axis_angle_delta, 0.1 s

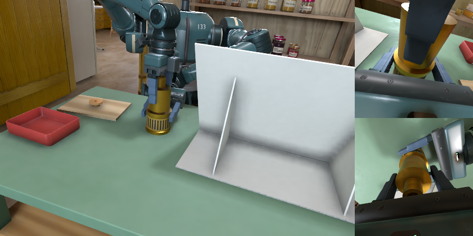R 515 -128 111, 0 0 -100, -84 54 0, 71. L 523 -132 52, 90 -36 -24, -37 -93 0, 74. Base. Camera 1154 -183 364, -88 15 -45, 13 99 9

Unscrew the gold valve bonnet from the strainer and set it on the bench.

right position: 0.0 0.0 0.0; rotation: -0.15 0.04 -0.99 1.8
left rotation: -0.77 0.62 -0.16 0.1; gripper: 6.3
base: 0.0 0.0 0.0
